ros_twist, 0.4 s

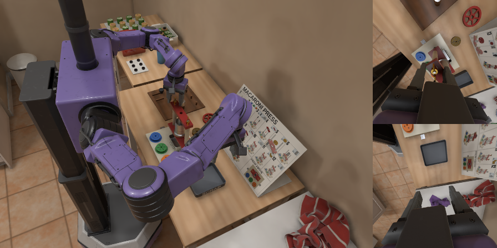R 439 -300 1108, -1 0 -100, 98 21 -1, 70. L 361 78 1020, 0 1 -100, 84 -55 0, 44. Base. Camera 159 -769 1825, 20 64 -74, 97 -24 5

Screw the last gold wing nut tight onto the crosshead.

right_twist: {linear: {x: 0.000, y: 0.000, z: 0.000}, angular: {x: 0.00, y: 0.00, z: 0.00}}
right_gripper: {position: 0.070}
left_twist: {linear: {x: -0.001, y: -0.002, z: -0.003}, angular: {x: 0.01, y: 0.00, z: 2.06}}
left_gripper: {position: 0.046}
cmd_vel: {linear: {x: 0.000, y: 0.000}, angular: {z: 0.000}}
